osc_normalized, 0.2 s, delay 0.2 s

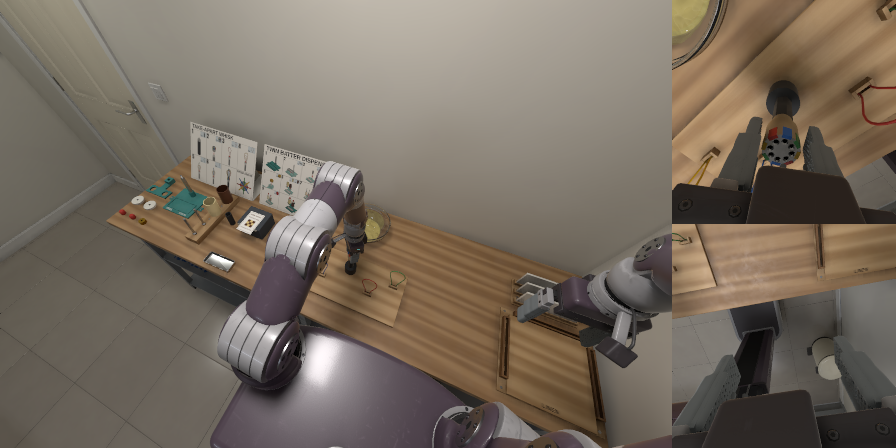R 303 -281 491, 0 0 -100, 0 -100 0, 94. L 495 178 143, 0 0 -100, -79 -61 0, 43. Base. Head 24 52. Camera 11 30 977, 56 25 -79, 41 -91 0

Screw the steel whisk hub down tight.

[0.000, 0.000, 0.000, 0.000, 0.000, 0.000, -1.00, 0.006, -0.001, 0.001, -0.009, -0.004, 0.654, 0.09, 0.000, 0.000, 0.000, 0.000, 0.000]
